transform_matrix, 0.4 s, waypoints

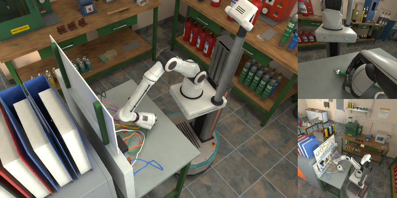R 431 61 4, -20 -37 -91, -88 48 -1, 0, tips 24 55 154, 26 75 157, 9 63 90, -14 59 80, -31 59 72. Base. Camera 831 953 1409, -26 -58 -77, -92 39 1
matrix: -0.439 -0.876 -0.199 0.431 -0.794 0.482 -0.371 0.061 0.421 -0.005 -0.907 0.004; gripper: 0.000; thumb: 0.024 0.055 0.154; index: 0.026 0.075 0.157; middle: 0.009 0.063 0.090; ring: -0.014 0.059 0.080; little: -0.031 0.059 0.072
base: 0.000 0.000 0.000

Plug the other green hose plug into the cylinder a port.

matrix: -0.438 -0.876 -0.199 0.431 -0.794 0.481 -0.371 0.060 0.421 -0.005 -0.907 0.028; thumb: 0.025 0.062 0.151; index: 0.028 0.068 0.152; middle: 0.009 0.064 0.089; ring: -0.015 0.061 0.079; little: -0.030 0.059 0.073
